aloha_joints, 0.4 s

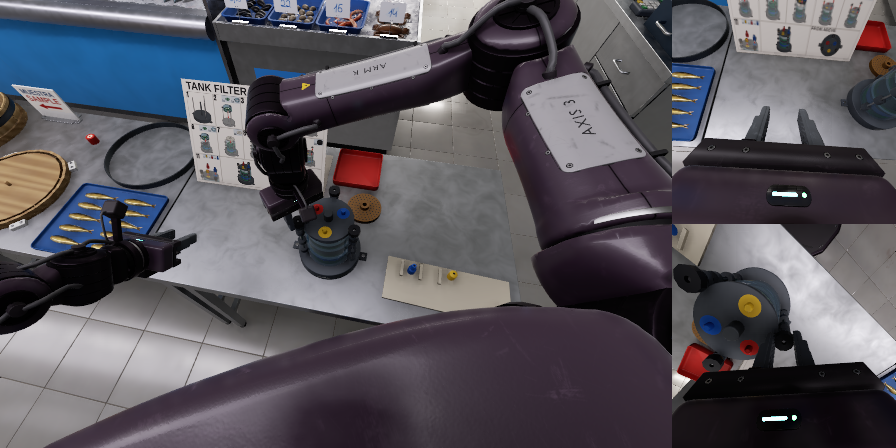R joints 99 17 -109 95 -73 7 153, 461 -34 188, 0 0 -100, -25 97 0, 25. L joints 93 78 -123 124 -16 -21 -92, 496 217 187, 63 -33 -70, -47 -88 1, 40. Torso joints 878. Base. Head -17 58. Camera 121 -18 714, 50 -15 -85, -29 -96 0
[1.622, 1.360, -2.151, 2.161, -0.280, -0.366, -1.600, 0.36, 1.721, 0.290, -1.909, 1.652, -1.266, 0.118, 2.672, 0.23, 0.878, 0.000, 0.000, 0.000, -0.295, 1.018]

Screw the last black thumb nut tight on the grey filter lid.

[1.622, 1.361, -2.151, 2.162, -0.280, -0.366, -1.600, 0.36, 1.722, 0.287, -1.908, 1.648, -1.269, 0.120, 2.671, 0.37, 0.878, 0.000, 0.000, 0.000, -0.295, 1.018]
